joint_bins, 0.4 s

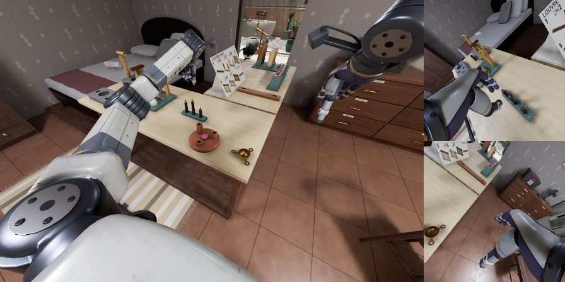R joints 110 27 -84 97 -105 90 -111, 576 -53 342, 0 0 -100, 100 0 0, 96, tips 15 -12 123, 21 106 124, 4 106 125, -13 107 122, -28 104 102. L joints 81 46 -56 63 33 -93 74, 701 503 252, 16 0 -99, -37 -93 -6, 26, tips 15 -27 123, 23 -68 125, 6 -69 125, -10 -40 66, -21 -39 59. Torso joints 652. Camera 119 41 564, 60 35 -72, 50 -86 0

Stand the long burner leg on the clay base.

128 128 128 128 128 128 128 255 128 128 128 128 128 128 128 128 128 128 128 128 128 128 128 117 116 112 86 131 168 101 24 129 121 127 128 132 127 128 133 127 128 128 125 128 128 125 128
